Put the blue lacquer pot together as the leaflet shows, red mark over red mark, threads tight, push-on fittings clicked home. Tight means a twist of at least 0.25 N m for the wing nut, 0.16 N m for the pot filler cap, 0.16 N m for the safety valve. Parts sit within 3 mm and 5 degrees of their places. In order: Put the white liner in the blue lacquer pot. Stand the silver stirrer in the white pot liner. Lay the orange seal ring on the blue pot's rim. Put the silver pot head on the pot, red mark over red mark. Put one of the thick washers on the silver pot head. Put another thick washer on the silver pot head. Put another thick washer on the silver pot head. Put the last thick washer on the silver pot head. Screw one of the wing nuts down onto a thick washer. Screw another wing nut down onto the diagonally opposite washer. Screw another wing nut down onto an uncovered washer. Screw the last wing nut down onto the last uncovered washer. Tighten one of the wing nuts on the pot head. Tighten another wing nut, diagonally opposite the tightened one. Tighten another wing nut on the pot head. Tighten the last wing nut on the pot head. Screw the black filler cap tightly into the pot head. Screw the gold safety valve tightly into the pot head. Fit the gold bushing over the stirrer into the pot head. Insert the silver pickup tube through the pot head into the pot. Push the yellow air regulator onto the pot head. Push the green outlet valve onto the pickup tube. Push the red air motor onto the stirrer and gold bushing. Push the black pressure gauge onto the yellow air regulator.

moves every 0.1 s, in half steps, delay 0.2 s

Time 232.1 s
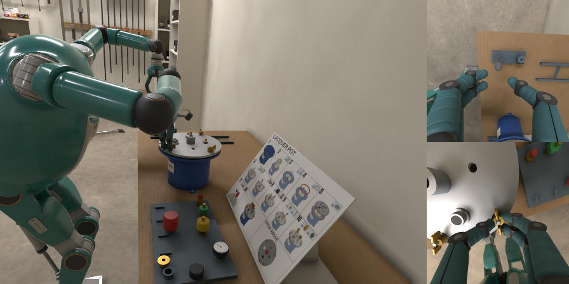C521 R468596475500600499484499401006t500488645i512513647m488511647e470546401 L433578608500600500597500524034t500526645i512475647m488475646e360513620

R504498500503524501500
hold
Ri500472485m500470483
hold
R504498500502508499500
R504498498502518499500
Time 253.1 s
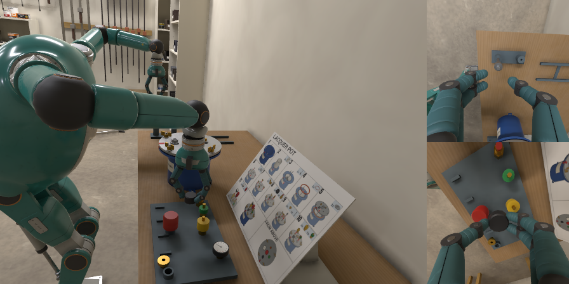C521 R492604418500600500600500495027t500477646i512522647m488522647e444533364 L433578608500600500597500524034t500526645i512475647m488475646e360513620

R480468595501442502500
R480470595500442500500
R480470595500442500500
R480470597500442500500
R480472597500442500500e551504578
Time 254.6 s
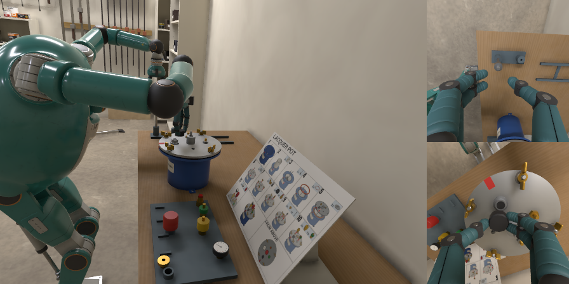C521 R477586490500600500519500598027t500477646i512522647m488522647e474540417 L433578608500600500597500524034t500526645i512475647m488475646e360513620

hold
hold
R491508500502500499500
R483516501
R479522503
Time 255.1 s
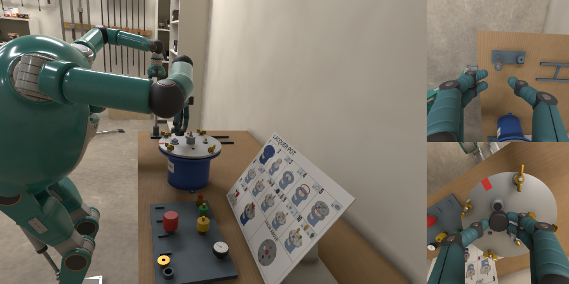C521 R476586490500600500519500598027t500477646i512522647m488522647e474540416 L433578608500600500597500524034t500526645i512475647m488475646e360513620

R481522502502500499500
R487518501
R496514500
R500508500
hold
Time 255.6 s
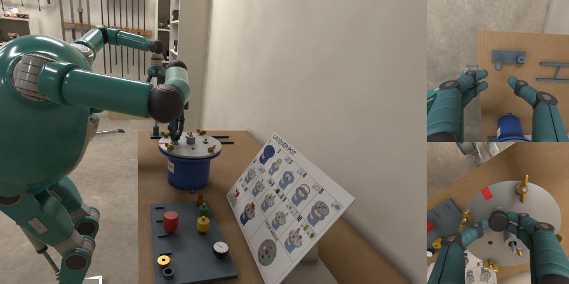C521 R472591490501600501519498598027t500477646i512522647m488522647e474543416 L433578608500600500597500524034t500526645i512475647m488475646e360513620

hold
R500504500
R500506500500504500500
R500504500500526500500
R500502500501554502500
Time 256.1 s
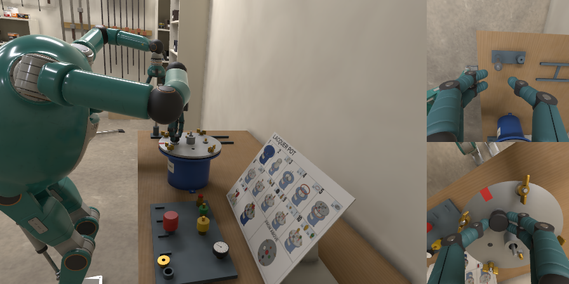C521 R472592490501600502519498598027t500477645i512522647m488522647e474544416 L433578608500600500597500524034t500526645i512475647m488475646e360513620

R500502500501584502500
R498502501500604500500
R498502501502614499500
R498502501502616499500
R500502500500616500500
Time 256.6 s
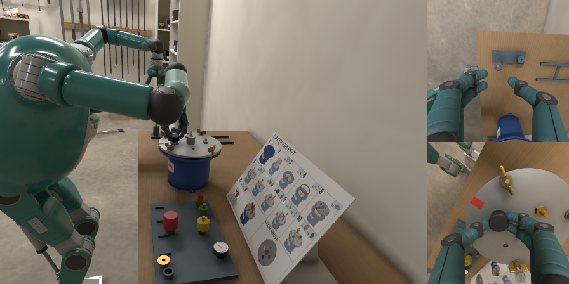C521 R472592491501600501577499564027t500477645i512522646m488522647e474545416 L433578608500600500597500524034t500526645i512475647m488475646e360513620

R501502502501616502500e502486504
R501502502502616499500
R501502502502616499500e501490502
R501502502502616499500
R503502501501616502500
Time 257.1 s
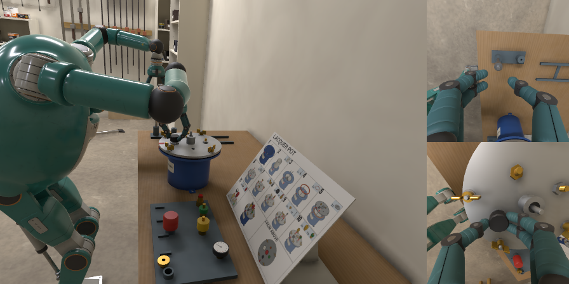C521 R472592491502600499592498462027t500477645i512522646m488522647e474543418 L433578608500600500597500524034t500526645i512475647m488475646e360513620

R502502499501616502500
R502502499500616500500
R503502501502616499500
R502502499502616499500e501492497
R502502499500616500500e503480497
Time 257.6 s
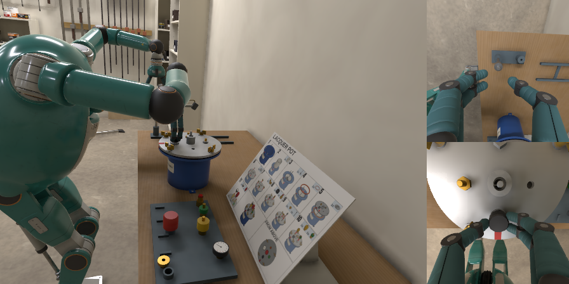C521 R472593491500600498509498400027t500477646i512522646m488522647e474545418 L433579608500600500597500524034t500526645i512475647m488475646e360513620

R502502499500616500500
R502502499500616500500
R502502499503616501500
R501502497503616501500
R501502497500616500500
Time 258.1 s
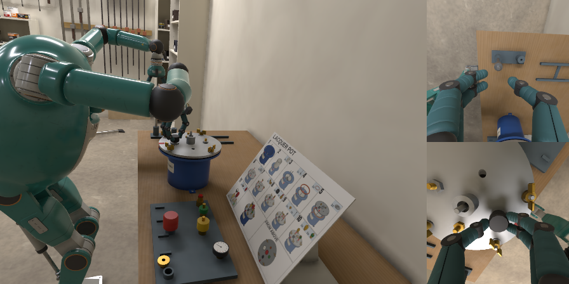C521 R472593491499600499417498445027t500477646i512522646m488522647e474543418 L433578608500600500597500524034t500526645i512475647m488475646e360513620

R501502497500616500500
R501502497502616499500
R501502497502616499500
R499502498501614502500e498500496
R499502498501594502500
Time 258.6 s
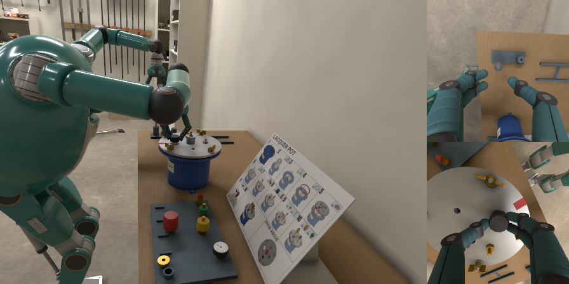C521 R473593491499600501412499548027t500477646i512522646m488522647e474545416 L433578608500600500597500524034t500526645i512475647m488475646e360513620

R499502498500570500500t500510496i500493498m500491497
R499502498500540500500t500503499i500497499m500497499
Rt500499500i500501500m500501500
Rt500498500i500502500m500502500
Rt500497500i500503500m500503500
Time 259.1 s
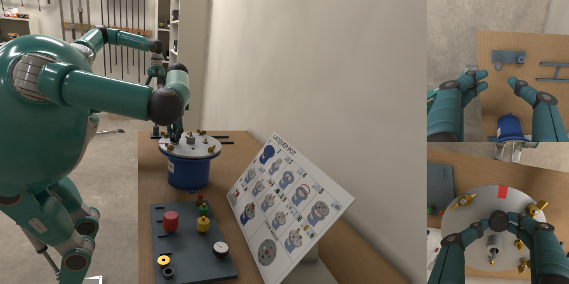C521 R472593491499600501460498592028t500477645i512523646m488523647e473545416 L433578608500600500597500524034t500526645i512475647m488475646e360513620

Rt500496500i500504500m500504500
Rt500496500i500504500m500504500
Ri500502500
Rt500499500m500501499
hold
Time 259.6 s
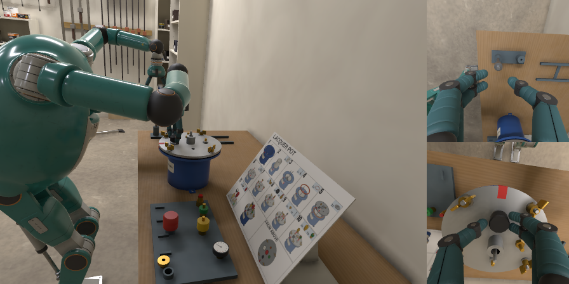C521 R472593490499600501460498591039t500472646i512528647m488528647e473545416 L433578608500600500597500524034t500526645i512475647m488475646e360513620

hold
R501498502500474500500
R503498501500444500500
R503498501499416498500
R501496502499398498500
R502496504498388501500
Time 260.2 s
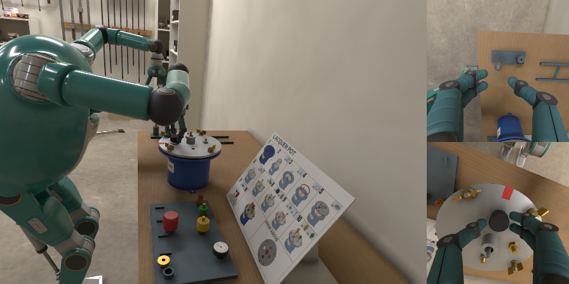C521 R473593491499600501429499570039t500471646i512528647m488528646e474544416 L433578608500600500597500524034t500526645i512475647m488475646e360513620

R502496504498386501500
R501498502499386498500
R499498503499386498500
R499500503499386498500
R499500503498386501500
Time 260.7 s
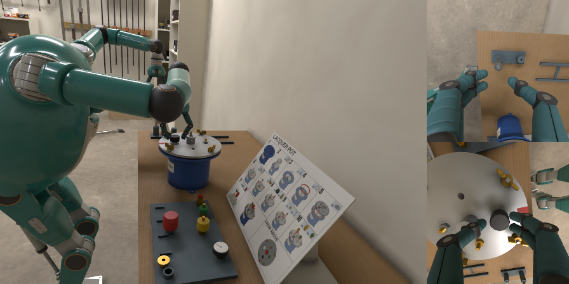C521 R473592491499600500404499472039t500471646i512528647m488528646e474543417 L433578608500600500597500524034t500526645i512475647m488475646e360513620

R498500501498386501500
R498500501500386500500
R498500501500386500500
R498500501499386498500
R498500501500386500500
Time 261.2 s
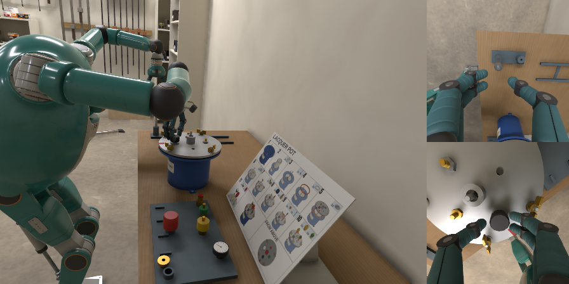C521 R472592492499600499478499402039t500471646i512528647m488528646e474542418 L433578608500600500597500524034t500526645i512475647m488475646e360513620

R499500498500386500500
R499500498500386500500
R497500499500386500500
R497502499498384501500
R499502498498384501500
